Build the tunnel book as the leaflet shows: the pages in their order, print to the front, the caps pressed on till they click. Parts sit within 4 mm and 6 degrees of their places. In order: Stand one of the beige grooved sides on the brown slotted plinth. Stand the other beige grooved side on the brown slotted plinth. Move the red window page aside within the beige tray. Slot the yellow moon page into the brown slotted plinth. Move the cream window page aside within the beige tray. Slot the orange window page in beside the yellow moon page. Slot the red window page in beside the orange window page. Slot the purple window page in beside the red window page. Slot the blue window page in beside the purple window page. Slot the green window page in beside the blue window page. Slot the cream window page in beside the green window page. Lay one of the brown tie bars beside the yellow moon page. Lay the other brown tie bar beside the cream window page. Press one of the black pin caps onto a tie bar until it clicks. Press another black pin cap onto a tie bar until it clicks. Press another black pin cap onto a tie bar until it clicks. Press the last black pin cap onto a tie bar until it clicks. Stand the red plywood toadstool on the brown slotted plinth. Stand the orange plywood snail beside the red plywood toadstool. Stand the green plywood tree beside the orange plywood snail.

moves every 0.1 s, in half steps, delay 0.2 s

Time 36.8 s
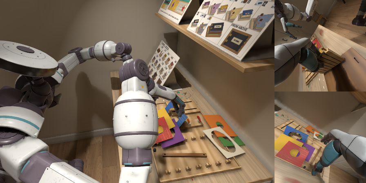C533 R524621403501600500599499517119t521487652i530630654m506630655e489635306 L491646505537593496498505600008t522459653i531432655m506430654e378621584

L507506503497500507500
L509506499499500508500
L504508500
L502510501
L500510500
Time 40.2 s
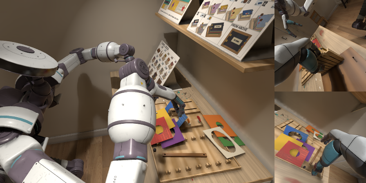C533 R524621403501600500599499516119t521487652i530630654m506630655e483610292 L493649506531595494497507600030t522467653i530416655m506417654e381622583

Re481450482
Re479452481
R501500498e478448485
Re475440482
Re478446489
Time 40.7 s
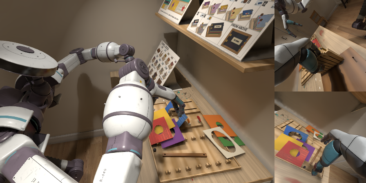C533 R524621403500600500599500517119t521487652i530630654m506630655e478596288 L493650506531595494497507600030t522467653i530416655m506417654e381622583

Re480454490
Re479450494
Re478448496
Re478450496
Re483460500
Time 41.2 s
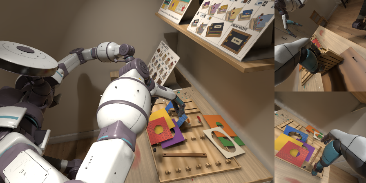C533 R524621403500600500599500517119t521487652i530630654m506630655e472582286 L493650506531595494497507600030t522467653i530416655m506417654e381622583

hold
R501502498
hold
hold
hold
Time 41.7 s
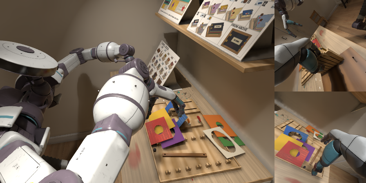C533 R524621403501600500599499517119t521487652i530630654m506630655e470577285 L493650506531595494497507600030t522467653i530416655m506417654e381622583

hold
Ri498500500m500484500
Ri495500500m500452488
Ri493500499m502431459
Ri494500499m503445442
Rm503474454
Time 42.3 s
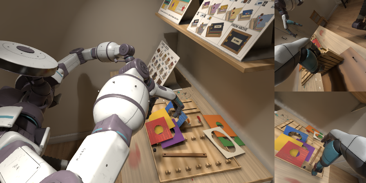C533 R524621403501600500599499517098t521486652i525629653m506580640e470577285 L493650506531595494497507600030t522467653i530416655m506417654e381622583

Rm501494478
Rm500499494
Rm500500498
hold
R500506504t500503501i500490502 L500494500t500504500i500497500m500496500
R503520514500500496500t500506501i500487502e518524509 L500478500
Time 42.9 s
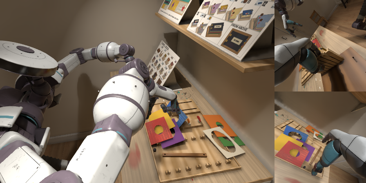C533 R524621403501600500599499517085t521486652i522629653m509554593e470577285 L493650506531595494497507600030t522467653i530416655m506417654e381622583

R504540527499500491500t500509501i500485501e531540519 L500460500i500497500
R508562540498500488500t500510500i500488500e536532529 L501446498
R509574549500500485500t500510500i500489500e538524541 L501444498
R508584555498500482500t500510500i500490497e542526547 L500452500
R509590559498500482500t500511500i501490491e547532555 L499468502
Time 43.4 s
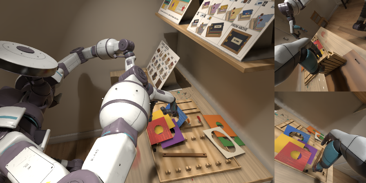C533 R526633411509600500598491516062t522499653i522609654m509554593e477584292 L493638506531595494497507600037t522471653i530413655m506413654e383620583

R510590562499500480500t500510500i502490486e549536562 L502486501
R511586560499500480500t500510495i502491484e546536559
R507580552500500483500t501511487i501497492e540538557
R507568543500500485500t502510483i501497495e531536551 Le500500500
R505548532500500489500t502509485i501497499e524530537
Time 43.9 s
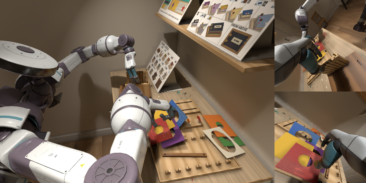C533 R530656426525597498596476516037t522516648i524593637m509554593e490593308 L493634506531595494497507600037t522471653i530413655m506413654e385619583

R503530520500500494500t501504492e514516525
R501514509t500504497
L498498499
Rt500500502i500498499m500500499
Rt500498500i499500500m500500499
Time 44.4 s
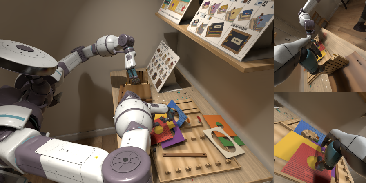C533 R531663431530595498594471516026t524526634i525590635m509554593e493597314 L492634506531595494497507600037t522471653i530413655m506413654e384618583

Rt500501499m500499500
Rt500501499i500498499m500500499
Rt501506498i501494498m500500496
Rt500501500i500501500m500500501
Rm500500502
hold
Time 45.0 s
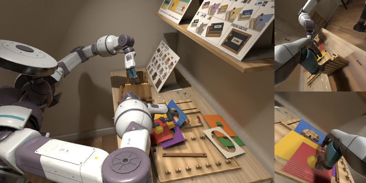C533 R531663431530595498594470516022t524528633i525586634m509554590e493597314 L492634506531595494497507600037t522471653i530413655m506413654e384618583

R502502501i500501500
R503506499
R503510499
R504512500
R504510500
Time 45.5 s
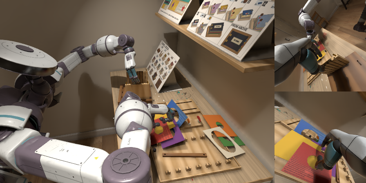C533 R531664431530595498594471516025t524527633i525590635m509554593e493598314 L492634506531595494497507600037t522471653i530413655m506413654e384618583

R503510499
R503510499503498499500
R504512500
R504512500
R504512500
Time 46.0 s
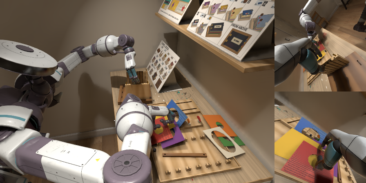C533 R532667431531595499594470517025t524527633i525589635m509554593e493601313 L492634506531595494497507600037t522471653i530413655m506413654e384618583

R503510499
R503508499
R502508501 L500500500
hold
hold
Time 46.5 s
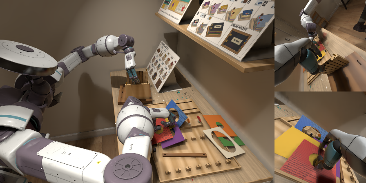C533 R533670431531595499594470517025t524527633i525589635m509554593e493603313 L492634506531595494497507600037t522471653i530413655m506413654e384618583

R500500500
hold
Rt500501500
Rt500504500i500496500
Rt500505500i500495500
hold
Ri501495500
Rt500501500i501495500
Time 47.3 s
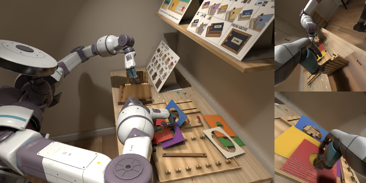C533 R533670431531595499594470517019t524531633i525586635m509554593e493603313 L492634506531595494497507600037t522471653i530413655m506413654e384618583

Rt500501500
Rt500503500i500495501
Rt500504500i499500500
Rt500504500i500501500
Rt500503500i500501499
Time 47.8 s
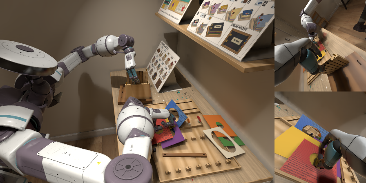C533 R533670431531595500594470517013t524534634i526581636m509554593e493603313 L492634506531595494497507600037t522471653i530413655m506413654e384618583

Rt500503500
hold
Rt500498500i500499500
Rt500500499i500497499m500500499
Rt501502498i501495498m500499496
Rt501504498i501494498
Rm500500496
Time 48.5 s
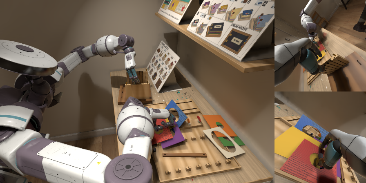C533 R533670431531595499594470517011t524537633i526581635m509554592e493603313 L492634506531595494497507600037t522471653i530413655m506413654e384618583

Rt500505498m500500496
Rm500500496
Rm500500496
Rm500500496
hold
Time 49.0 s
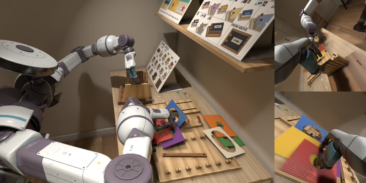C533 R533670431531595500594470517010t524537633i526581635m509554585e493603313 L492634506531595494497507600037t522471653i530413655m506413654e384618583

Rm500500496
hold
hold
R497492501m500502498e500490504
R496480500e499480504
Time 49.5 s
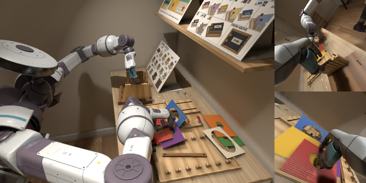C533 R533670431531595500594470517010t524537633i526581635m509554580e493603313 L492634506531595494497507600037t522471653i530413655m506413654e384618583

R494468500
R496460499
R500456500
R502450501e494472498
R502442501e492464499
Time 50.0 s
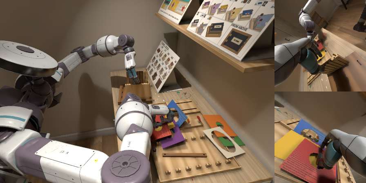C533 R532662431531595500594470517011t524537633i526580635m509556578e493598312 L492634506531595494497507600037t522471653i530413655m506413654e384619583

R504428506499500502500e492458499
R512420520499494504500e493456506
R519420540498486506500e498460516
R531444564497476507500e506474533
R542476585496470509500e517490545
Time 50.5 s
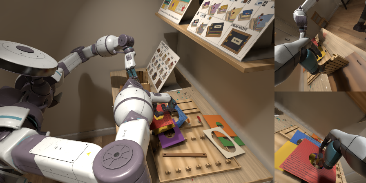C533 R534643435528596500594472522011t524537633i526580635m509556578e491587314 L492634506531595494497507600037t522471653i530413655m506413654e384619583

R549496594498466510500e521502556
R550500597498464510500e523506563
R548502596498464510500e523512563
R547502598498464510500e523514573
R548502596498464510500e521518577
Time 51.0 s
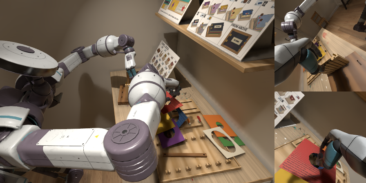C533 R546639461518598503584483551011t524537633i526580635m509556578e496586330 L492634506531595494497507600037t522471653i530413655m506413654e385619583

R549502599500464511500e521528583
R549504599500464511500e522530592
R548512596498464510500e515536603
R545530589499468508500e512546601
R539558576500474506500
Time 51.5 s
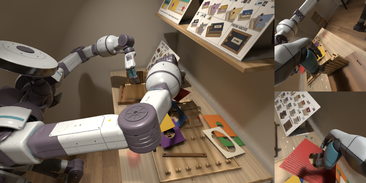C533 R559640487506600504564493577011t524537633i526580635m509556578e502592356 L492634506531595494497507600037t522471653i530413655m506413654e385619583

R525584551500482504500
R513602527501490503500
R505598509e503552508
R501584503501498498500e502538501
R500562500e501528498
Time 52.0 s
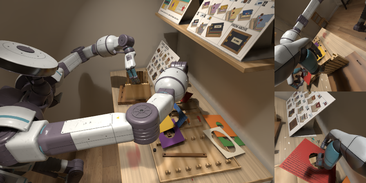C533 R564661499500600503552497585011t524537633i526580635m509556578e503608372 L493634506531595494497507600037t522471653i530413655m506413654e385619583

R499546502
R500532500
R500530500
R500520500t500502499i500498499
R498510499t500499500i500501500
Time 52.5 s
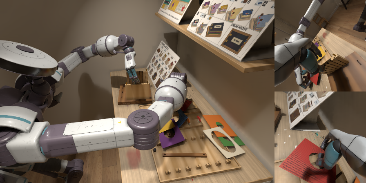C533 R565673500501600504551496586011t524537633i526580635m509556578e503614372 L492634506531595494497507600037t522471653i530413655m506413654e384619583

hold
R500502500i500501500
Rt500498500i500502500
Rt500497501i500503500
Rt500492502i499506500m500499502
Rt500489501i499507500m500499507
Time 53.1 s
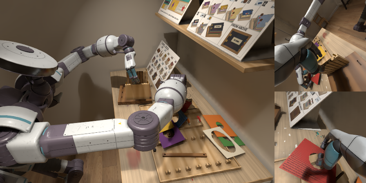C533 R565674500502600503551496586013t524536633i526582635m509556578e503615372 L492634506531595494497507600037t522471653i530413655m506413654e384619583

Rt500488502i499505500
Rt500491500m500500507
Rt500494500m500500507
Rm500500507
Rt500498500
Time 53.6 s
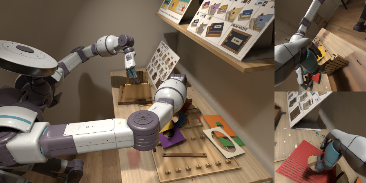C533 R565674500501600503551496586028t524524633i525589635m509555587e503615372 L492634506531595494497507600037t522471653i530413655m506413654e384619583

Rt500499500m500500502
Rt500500501
Rt500501500
Rt500502500
R500490500t500502500
R500470500t500502500
R502458501t500502500
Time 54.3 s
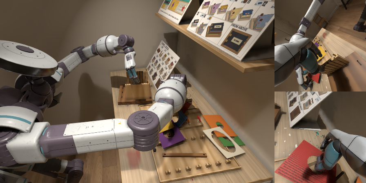C533 R564674499501600503551496586027t524525633i525589635m509555593e503615372 L492634506531595494497507600037t522471653i530413655m506413654e384619583

R500460500
R500472500
hold
hold
hold
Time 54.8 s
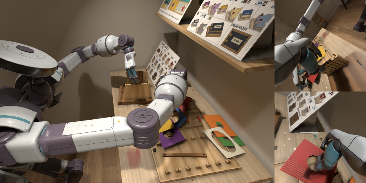C533 R565666499502600504551496586025t524527633i525589635m509555593e503611371 L492634506531595494497507600037t522471653i530413655m506413654e384619583

hold
Rt500501501
hold
Rt500501500
Rt500500499
hold
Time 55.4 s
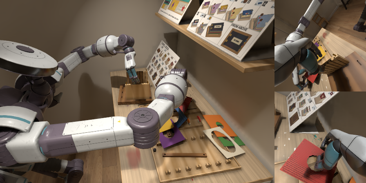C533 R565666499502600504551496586024t524527634i525589635m509555593e503611371 L492634506531595494497507600037t522471653i530413655m506413654e384619583

Rt500499500
Ri500501501
Rt500496507i500506508m499500508
Rt500484516i500520517m498510533
Rt499470519i502532517m497542556
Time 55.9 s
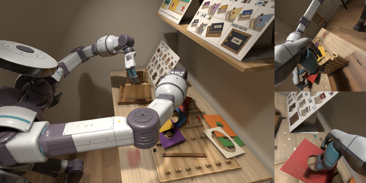C533 R565666499502600504551496586025t524527633i525590636m509555593e503611371 L492634506531595494497507600037t522471653i530413655m506413654e384619583

Rt499466511i504527509m498570549
Rt499477503i505518501m499563526
Rt498490499
Rt498496499i502504499m500513500
hold
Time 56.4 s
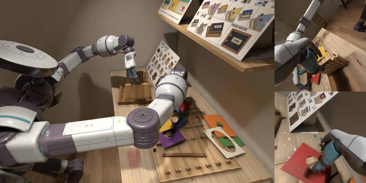C533 R565666499502600503551496586116t523489653i529627654m506623655e503611371 L492634506531595494497507600037t522471653i530413655m506413654e384619583

hold
R480488490501504498500t500507501i500493501m500496500e503478482
R459472479501508498500t500509501i500491501e502460458
R436454466501512496500m500495500e500452435
R420444458501514496500m500495500e496446428
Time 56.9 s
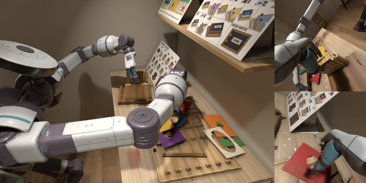C533 R562664498502600504553496585115t522491653i530625654m506628655e503607367 L493634506531595494497508600037t522471653i530413655m506413654e384619583

R410440451501516496500m500495500e491442424
R408442444501520496500e487442424
R410462428502530494500e486448421
R419484412503540493500e483460424
R436516400504548491500e486486432
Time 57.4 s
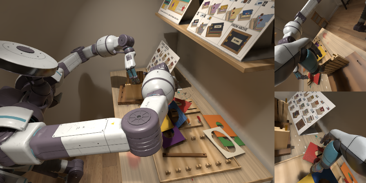C533 R540650485508599506566490574105t521496653i530620654m506621655e501592345 L492634506531595494497508600037t522471653i530413655m506413654e384619583

R453536395504554489500e490504444
R464550400504554489500e495514459
R473550410503548488500e497520471
R480538430501538492500e499516487
R487528452500526496500e500512494
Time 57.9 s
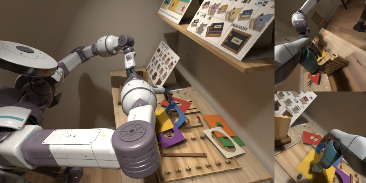C533 R525656458521598506591478536105t521496653i530620654m506621655e498594330 L492634506531595494497508600037t522471653i530413655m506413654e384619583

R494514476497514497500
R498506493
hold
hold
hold
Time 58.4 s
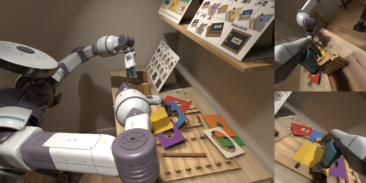C533 R523661449526597503594474521105t521496653i530620654m506621655e498595329 L492634506531595494497507600037t522471653i530413655m506413654e385619583

hold
hold
R502504501
R501508503
R501510503
R501512503
